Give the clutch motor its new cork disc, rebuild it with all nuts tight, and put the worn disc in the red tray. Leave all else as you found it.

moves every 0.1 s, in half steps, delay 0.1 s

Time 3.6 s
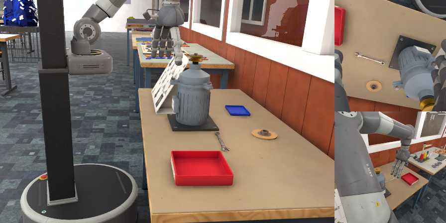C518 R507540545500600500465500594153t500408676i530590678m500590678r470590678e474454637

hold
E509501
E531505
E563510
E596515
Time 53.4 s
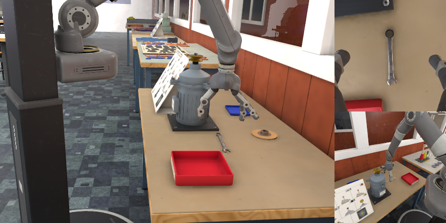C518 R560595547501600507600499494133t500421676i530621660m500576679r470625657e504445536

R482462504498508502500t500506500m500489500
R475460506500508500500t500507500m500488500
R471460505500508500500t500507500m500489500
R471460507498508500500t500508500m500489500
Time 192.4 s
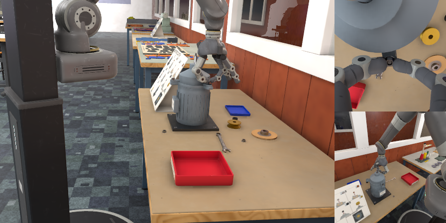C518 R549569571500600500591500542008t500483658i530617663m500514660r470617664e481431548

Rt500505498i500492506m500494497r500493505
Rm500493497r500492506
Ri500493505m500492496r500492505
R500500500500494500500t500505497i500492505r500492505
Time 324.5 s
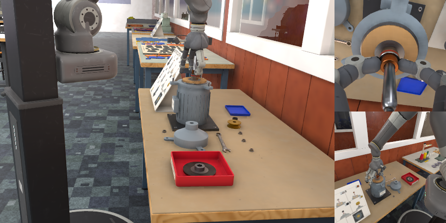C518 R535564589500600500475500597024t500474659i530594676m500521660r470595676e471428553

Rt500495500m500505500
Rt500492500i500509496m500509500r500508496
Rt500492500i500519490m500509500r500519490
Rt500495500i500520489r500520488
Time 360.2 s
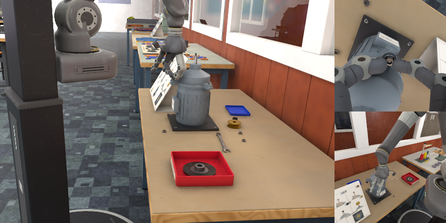C518 R512568586500600500441500581007t500483658i530622660m500513660r470620661e467422543

R500500500500602500500t500506497i500492506m500491495r500492505
R500500500500606500500i500492506m500490495r500492505
R500500500500606500500i500492505r500492505
R500500500500590500500t500505497i500495503m500492496
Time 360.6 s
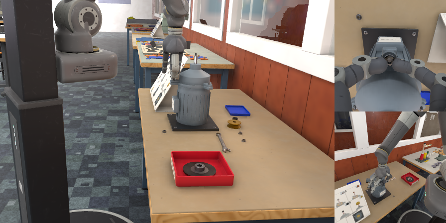C518 R512568586500600500491500600007t500483658i530614666m500513660r470611667e464422546

R500502500500516500500t500502499i500501499m500497499r500501500
R498502500500436500500t500499500i500506496m500501500r500505497
R500500500500400500500t500498500m500502500
R500500500500394500500t500501499i500514489m500498499r500516488
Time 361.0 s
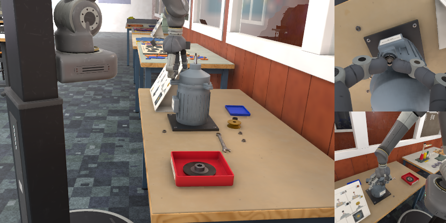C518 R512568586500600500515500599006t500484658i530610668m500513660r470608669e464422547

R500500498500392500500t500504498i500509493m500494497r500512492
R500500498500408500500t500505498i500501500m500492497r500503498
R500500500500484500500i500492506m500492496r500493505
R500500500502566500500t500505498i500492506m500491496r500493506e484500517
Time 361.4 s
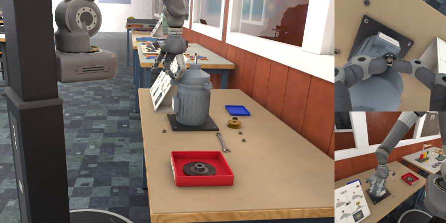C518 R512568586500600500441500581007t500483658i530621660m500513660r470621660e467422543

R500500500500602500500t500506497i500492506m500491495r500497502
R500500500500606500500i500492505m500490495r500499500
R500502500500606500500i500492505r500499501
R500500500500590500500t500505497i500495503m500492496
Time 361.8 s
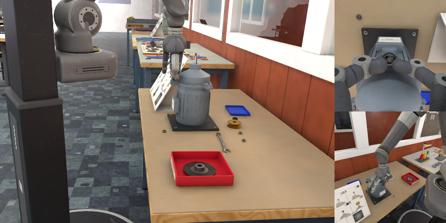C518 R512568586500600500501500600007t500483658i530611668m500513661r470609670e464422546

R500500500500516500500t500502499i500503499m500497499
R500502500500436500500t500499500i500506496m500501500r500503498
R500500498500402500500t500498500i500505497m500502500
R500500498500396500500t500501499i500515488m500498499r500516487
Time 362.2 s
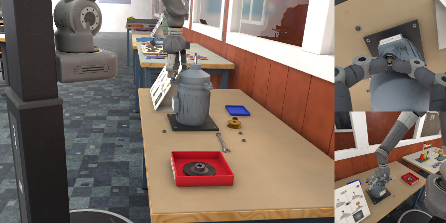C518 R512568586500600500515500599006t500483658i530610669m500513660r470608670e463422547

R500500500500398500500t500504498i500511492m500494497r500514489
R500500500500410500500i500503497m500493497r500509493
R500500500500446500500t500505498i500496503m500492497r500501499
Ri500493506m500492496r500495503
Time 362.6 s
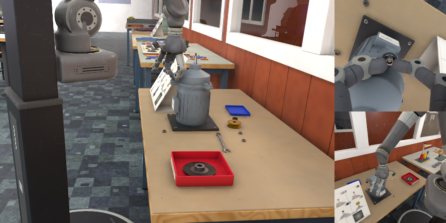C518 R512568586500600500443500582007t500483658i530620661m500513660r470620662e467422543

Rt500505498i500492506m500491496r500494505
Rt500506497i500492506m500491495r500492506
R500500500500506500500i500493504m500490495r500492505
R500502500500540500500i500494504r500494504
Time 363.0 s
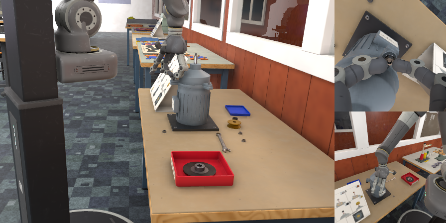C518 R512568586500600500436500577006t500483658i530613667m500513661r470616665e467422542

R500500500500576500500i500494503m500491495
R500500500500596500500i500493504r500503498
R500502500500604500500
R500502500500604500500i500494503
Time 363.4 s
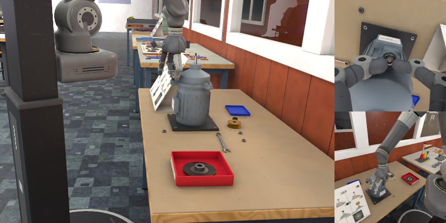C518 R512568586500600500471500596006t500484658i530605672m500513661r470604673e465422545

R500500500500590500500t500504498i500497501m500493497r500503498
R500500500500516500500t500501499i500501500m500498499r500501500e493500507
R500502498500438500500t500499500i500504498m500501500r500499501
R500502498500402500500t500498500m500503500
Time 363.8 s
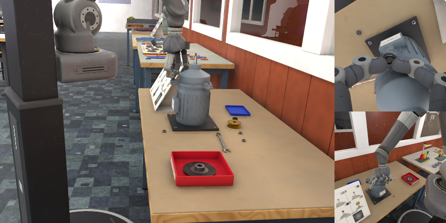C518 R512568586500600500532500595006t500483658i530599674m500512660r470606672e463422548

R500500498500394500500t500501499i500523483m500498499r500516488
R498500500500394500500t500504498i500520486m500494497r500517487
R500500500500408500500i500511493m500493497r500512491
R502500500500484500500t500505498i500495504m500493497r500499500
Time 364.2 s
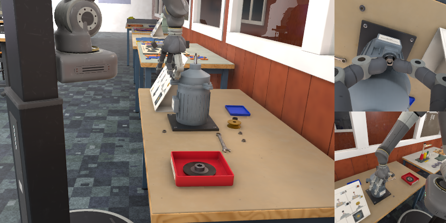C518 R512568586500600500465500594008t500483658i530612667m500514660r470612668e466422544

R500500500500566500500i500492506m500492496r500492506
R500500500500600500500t500505498i500493505m500491496
R500500500500606500500t500505497i500492505r500492505
R500500500500606500500i500492505m500491495r500492505
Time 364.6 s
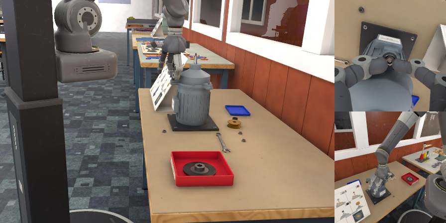C518 R512568586500600500470500595007t500484658i530613666m500513660r470614665e465422545

R500500500500590500500t500504498i500495503m500493497r500495503
R500500500500516500500t500501499i500502499m500498499r500502499
R498500500500438500500t500499500i500506496m500501500r500505497e505500492
R500500500500402500500t500498500m500502500r500505497
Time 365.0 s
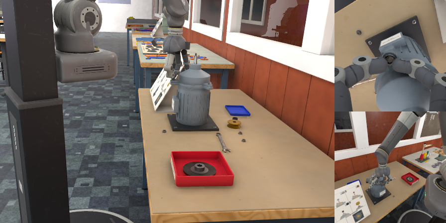C518 R512568586500600500537500593006t500484658i530606671m500513661r470607670e463422547

R500500500500394500500t500501500i500516488m500498499r500515488
R500500500500392500500t500503499i500512491m500495498r500512491
R500500500500406500500t500505497i500502499m500492496r500502498
R500500500500484500500t500506497i500494505m500491496r500492506
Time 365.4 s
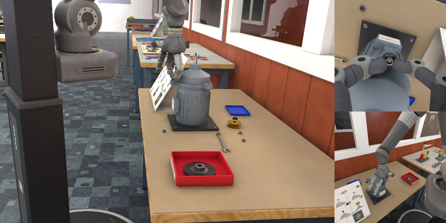C518 R512568586500600500455500589007t500483658i530621660m500513660r470620661e466422544

R500500500500566500500i500491507r500492506
R500500500500602500500i500493505r500492506
R500500500502608500500i500494504r500492505
R500500498502606500500i500494504r500492505
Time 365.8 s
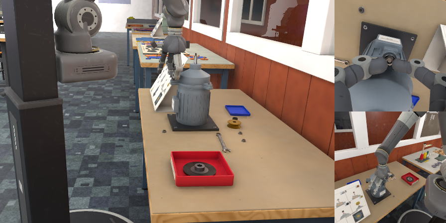C518 R512568586500600500470500596007t500483658i530614666m500513660r470614666e465422545

R500500498500588500500t500504498m500494497r500495503
R500502500500514500500t500501499i500501500m500498499r500502499
R500502500500438500500t500499500i500503498m500501500r500505497e506500497
R500500500500402500500t500498500m500502500r500505497
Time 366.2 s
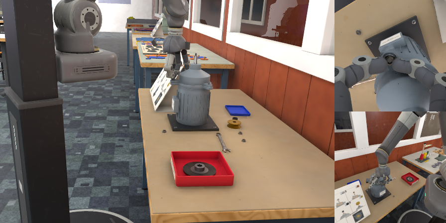C518 R512568586500600500537500593006t500483658i530608670m500513661r470606671e463422547

R498500500498392500500t500501500i500515488m500499499r500516488
R500500498500392500500t500503499i500512490m500495498r500513490
R500500500500408500500t500505498i500505496m500493497r500504497
R500500500500484500500i500496503r500496503
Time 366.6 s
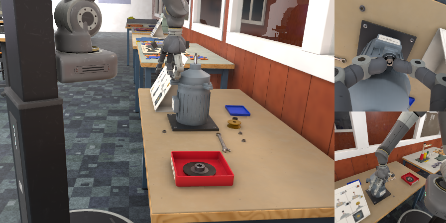C518 R512568586500600500464500593008t500483658i530617664m500514660r470617663e466422544

R500500500500566500500i500492506m500493497r500492506
R500500500500602500500t500505497i500492506m500492496r500492506
R500500500500606500500i500492506m500491495r500492506
R500500500500606500500i500492505r500492505
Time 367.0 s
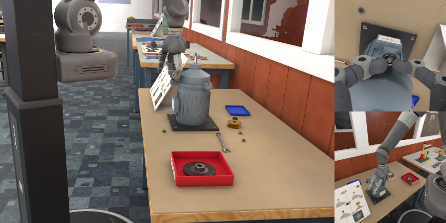C518 R512568586500600500471500596007t500484658i530615665m500513660r470615664e465422545

R500500500500590500500t500504498i500495503m500493497r500495503
R500500500500516500500t500501499i500501499m500498499r500501499
R500500500500436500500t500499500i500506496m500501500r500506496
R500500500500400500500t500498500m500502500
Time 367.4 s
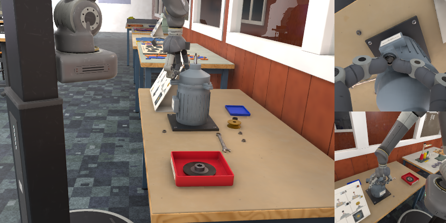C518 R512568586500600500532500595006t500484658i530607670m500513660r470607670e463422548

R498500500500394500500t500501499i500515488m500498499r500515489
R498500500500394500500t500503499i500510492m500495498r500510492
R500500498500408500500t500506497i500501499m500492496r500500499
R502500500500484500500i500492506m500491496r500493505e498500502
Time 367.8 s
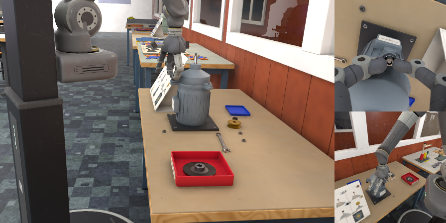C518 R511568586500600500455500589007t500483658i530620661m500513660r470621660e467422543

R502500500500566500500i500492506r500494505
R502500500500602500500i500492505r500497502
R502500500500606500500i500492505r500499501
R502500500500606500500i500492505
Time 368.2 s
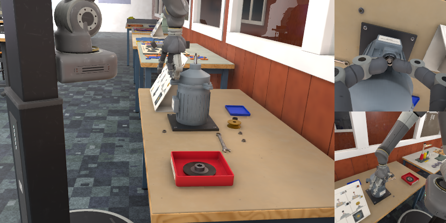C518 R512568586500600500481500598007t500484658i530612666m500513660r470610669e465422545

R502500500500590500500t500504498i500495503m500493497r500501500
R500500500500514500500t500501499i500501499m500498499
R500500500500436498500t500499500i500505497m500501500
R500500498500402500500t500498500m500502500r500500501
